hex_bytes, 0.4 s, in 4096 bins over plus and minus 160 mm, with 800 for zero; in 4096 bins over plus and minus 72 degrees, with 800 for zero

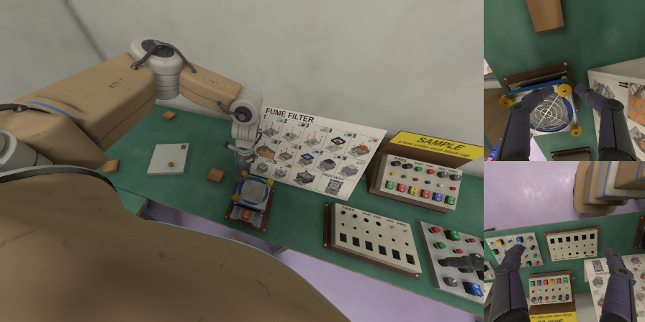R 440 333 -19, 0 100 0, -88 0 47, 126, tips 0 -74 146, 0 74 147. L 9 546 324, 0 100 0, 50 0 87, 33, tips 0 25 147, 0 -24 147. Base. Head 28 55. Camera 645, 0 82 57, 100 0 0

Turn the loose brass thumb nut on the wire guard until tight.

8008008008008008000008008008008008008007FC7FA8057FD7FD24BBDF800800800800800800800800800800800
